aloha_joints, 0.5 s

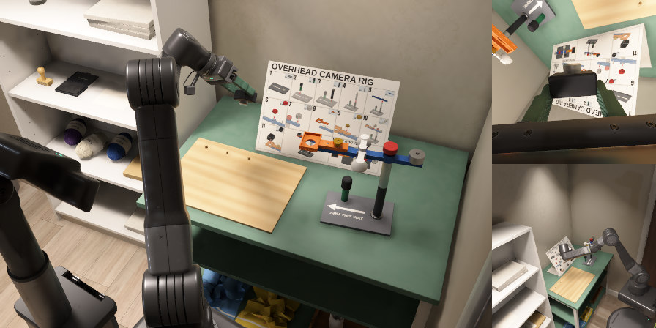R joints -39 43 64 -46 78 59, 655 225 314, 45 -55 -71, 26 84 -48, 57. Torso joints 415. Camera -343 -483 1143, 60 43 -67, 56 -83 -3
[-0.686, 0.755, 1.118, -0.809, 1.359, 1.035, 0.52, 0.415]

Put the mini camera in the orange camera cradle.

[-0.598, 0.717, 1.242, -1.021, 1.365, 1.404, 0.43, 0.415]
